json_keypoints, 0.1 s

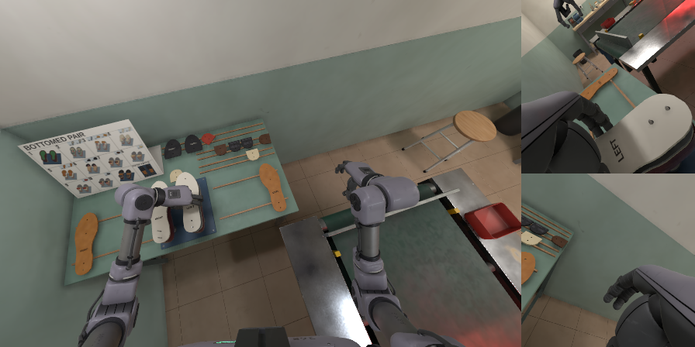R 430 -310 1057, 0 0 -100, 100 0 0, 71, tips 15 4 125, 24 89 125, 5 89 125, -11 40 66, -27 38 59. L 393 283 940, 3 1 -100, -21 98 0, 59, tips 16 -10 124, 24 -83 125, 5 -85 125, -12 -43 56, -28 -40 51. Base. Camera 218 -2 1652, 39 -2 -92, -4 -100 0
{"right": {"points": [429.8, -310.3, 1176.7, 384.6, -309.8, 1056.7, 475.1, -309.9, 1056.7], "thumb": [14.8, 3.9, 124.7], "index": [24.4, 89.5, 125.5], "middle": [5.0, 89.4, 125.1], "ring": [-11.3, 40.2, 65.9], "little": [-27.1, 37.6, 59.2]}, "left": {"points": [389.3, 281.4, 1060.1, 384.3, 321.2, 940.3, 400.9, 244.1, 940.0], "thumb": [15.9, -10.0, 124.5], "index": [23.8, -83.1, 125.3], "middle": [5.0, -84.7, 125.2], "ring": [-11.8, -43.3, 55.6], "little": [-27.8, -40.2, 50.6]}, "base": [0.0, 0.0, 0.000]}

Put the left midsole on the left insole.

{"right": {"points": [429.9, -310.4, 1176.8, 384.7, -310.0, 1056.8, 475.2, -310.1, 1056.8], "thumb": [14.7, 3.4, 124.7], "index": [24.6, 89.3, 125.5], "middle": [5.0, 89.6, 125.2], "ring": [-11.4, 40.0, 65.8], "little": [-27.1, 37.8, 59.1]}, "left": {"points": [389.1, 281.3, 1051.1, 385.9, 314.1, 931.3, 399.4, 251.2, 931.0], "thumb": [18.0, -48.0, 115.5], "index": [21.8, -62.7, 122.3], "middle": [5.0, -64.2, 120.1], "ring": [-11.6, -43.4, 55.6], "little": [-27.3, -39.5, 51.2]}, "base": [0.1, 0.1, 0.000]}
